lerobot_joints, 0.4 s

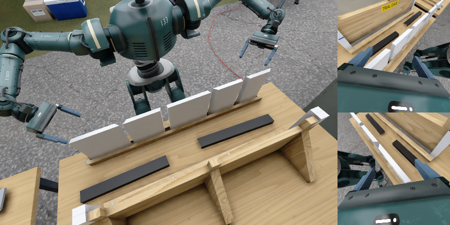R joints 71 118 -84 109 -34 66 -86, 296 -435 298, 37 67 -65, 87 -49 -1, 110. L joints 73 118 -88 107 -27 66 -94, 298 440 299, 42 -72 -55, -87 -49 -1, 110. Torso joints 439. Base. Camera 746 -159 803, -55 16 -82, 39 92 -8
{"right_j1.pos": 70.9, "right_j2.pos": 117.7, "right_j3.pos": -83.7, "right_j4.pos": 109.5, "right_j5.pos": -33.8, "right_j6.pos": 65.9, "right_j7.pos": -86.0, "right_grip.pos": 100, "left_j1.pos": 72.5, "left_j2.pos": 117.6, "left_j3.pos": -88.1, "left_j4.pos": 106.8, "left_j5.pos": -26.7, "left_j6.pos": 65.9, "left_j7.pos": -93.8, "left_grip.pos": 100, "t1.pos": 439.4, "forward.pos": 0.0, "left.pos": 0.0, "turn_left.pos": 0.0}

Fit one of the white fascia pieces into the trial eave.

{"right_j1.pos": 71.0, "right_j2.pos": 117.8, "right_j3.pos": -83.9, "right_j4.pos": 109.3, "right_j5.pos": -33.6, "right_j6.pos": 66.1, "right_j7.pos": -86.4, "right_grip.pos": 100, "left_j1.pos": 72.6, "left_j2.pos": 117.9, "left_j3.pos": -88.0, "left_j4.pos": 107.2, "left_j5.pos": -26.7, "left_j6.pos": 65.7, "left_j7.pos": -93.7, "left_grip.pos": 100, "t1.pos": 439.4, "forward.pos": 39.1, "left.pos": 31.9, "turn_left.pos": -1.7}
